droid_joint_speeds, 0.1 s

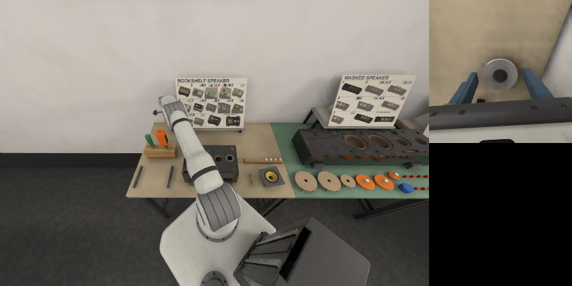R joints 18 77 43 0 60 102, 763 -231 32, 0 0 -100, 87 -50 0, 74. Torso joints 541. Base. Head -45 51. Camera -22 96 806, 45 -44 -78, -70 -71 0

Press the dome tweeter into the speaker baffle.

[0.00, 0.02, -0.03, 0.00, 0.02, 0.00, 0.69, 0.000, 0.000, 0.000, 0.00, 0.00, 0.00]
